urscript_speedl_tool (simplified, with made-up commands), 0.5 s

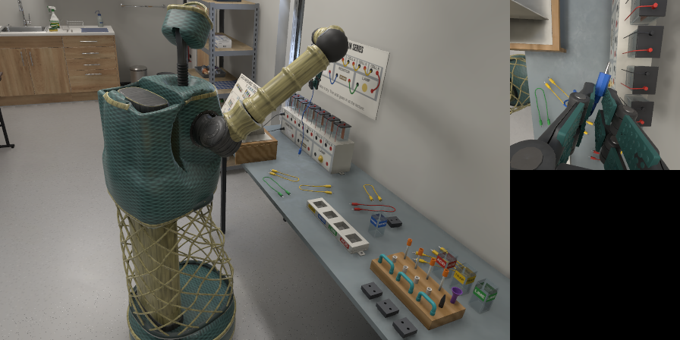R 321 512 1930, -1 100 7, 99 1 11, 12. Base. Camera 957, 2 46 89, 100 -5 0

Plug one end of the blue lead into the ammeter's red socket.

speedl(in_tool([0.027, -0.005, 0.124, 0.03, 0.01, -0.32]), a=5)
rq_move(255)
set_base([0.000, 0.000, 0.000])
